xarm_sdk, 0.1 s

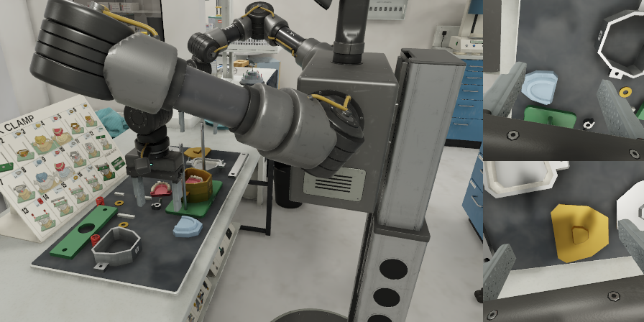R 530 -270 945, -2 13 -99, 99 12 0, 110. L 411 236 965, 0 0 -100, 100 6 0, 76. Base. Camera 46 827 1386, 26 -87 -43, -96 -28 0
right.set_servo_cartesian([529.7, -270.0, 944.9, -179.7, -7.6, 97.1])
right.set_gripper_position(850)
left.set_servo_cartesian([411.1, 236.1, 964.8, -180.0, 0.0, 93.3])
left.set_gripper_position(590)
base.move(0.0, 0.0, 0.0)

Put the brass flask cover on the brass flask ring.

right.set_servo_cartesian([549.6, -297.4, 911.7, -180.1, -8.0, 91.9])
left.set_servo_cartesian([411.1, 236.4, 964.4, -179.9, -0.1, 93.2])
